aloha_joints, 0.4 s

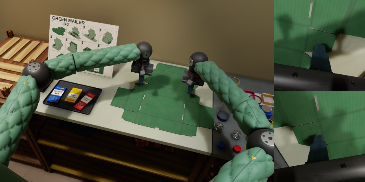R joints 106 37 -108 74 -77 85 -148, 954 -297 49, 0 0 -100, -4 100 0, 0. L joints 98 15 -95 68 98 -89 55, 944 -27 48, 0 0 -100, -4 100 0, 0. Torso joints 461. Base. Camera 44 -240 896, 68 18 -71, 29 -96 4
[1.714, 0.264, -1.664, 1.184, 1.712, -1.562, 0.953, 0.00, 1.842, 0.654, -1.886, 1.292, -1.336, 1.482, -2.584, 0.00, 0.461, 0.000, 0.000, 0.000]

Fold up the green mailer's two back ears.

[1.707, 0.259, -1.665, 1.182, 1.707, -1.557, 0.955, 0.00, 1.836, 0.659, -1.887, 1.295, -1.340, 1.477, -2.586, 0.00, 0.461, 0.000, 0.000, 0.000]
